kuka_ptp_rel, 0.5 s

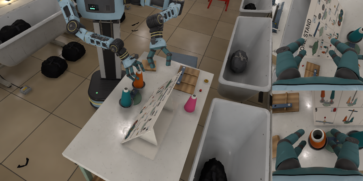R joints 56 -17 -72 54 47 -49 91, 500 272 138, 29 61 -74, 90 -44 0, 66, tips 18 -41 131, 19 41 131, -19 41 131, -19 -42 132. L joints 83 71 -77 105 56 -69 109, 602 381 310, 66 17 -73, -18 -91 -38, 66, tips 19 41 131, 19 -41 131, -19 -41 131, -19 41 131. Torso joints 678. Base. Camera 1357 250 942, -67 1 -74, -2 100 3

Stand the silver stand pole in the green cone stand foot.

R: PTP_REL {A1 1.27, A2 14.79, A3 1.11, A4 27.89, A5 0.66, A6 -10.09, A7 8.91}
R: GRIP(66.4)
L: PTP_REL {A1 0.13, A2 0.01, A3 0.08, A4 0.01, A5 0.13, A6 -0.15, A7 -0.10}
L: GRIP(65.8)
SET_torso({t1 -1.3})
